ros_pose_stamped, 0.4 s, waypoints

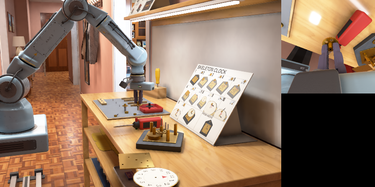R 575 -47 113, 0 0 -100, 70 -72 0, 11. Base. Camera 171 -1254 387, 32 93 -19, 94 -33 0
pose: {position: {x: 0.5748, y: -0.0472, z: 0.1134}, orientation: {x: 0.927, y: 0.375, z: 0.003, w: 0.000}}
gripper: {position: 0.0106}
base: {forward: 0.0000, left: 0.0000, turn_left: 0.000}

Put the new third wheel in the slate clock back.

pose: {position: {x: 0.5941, y: -0.1885, z: 0.1688}, orientation: {x: 0.927, y: 0.375, z: 0.001, w: 0.001}}
gripper: {position: 0.0004}
base: {forward: 0.0000, left: 0.0001, turn_left: 0.000}
